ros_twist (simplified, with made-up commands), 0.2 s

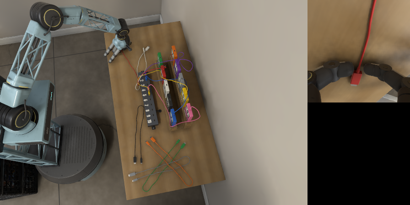R 553 580 4, -13 6 -99, -81 -58 7, 16, tips 0 -21 157, 30 125 157, 0 18 160, -30 125 157. Base. Camera 737 -374 1420, 2 35 -94, 100 -6 0

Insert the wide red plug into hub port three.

twist: {linear: {x: 0.001, y: 0.000, z: -0.002}, angular: {x: 0.01, y: -0.02, z: 0.00}}
gripper: {position: 0.015}
thumb: {thumb_x: 0.000, thumb_y: 0.006, thumb_z: 0.000}
index: {index_x: 0.000, index_y: 0.000, index_z: 0.000}
middle: {middle_x: 0.000, middle_y: -0.005, middle_z: 0.000}
ring: {ring_x: 0.000, ring_y: 0.000, ring_z: 0.000}
cmd_vel: {linear: {x: 0.000, y: 0.000}, angular: {z: 0.00}}
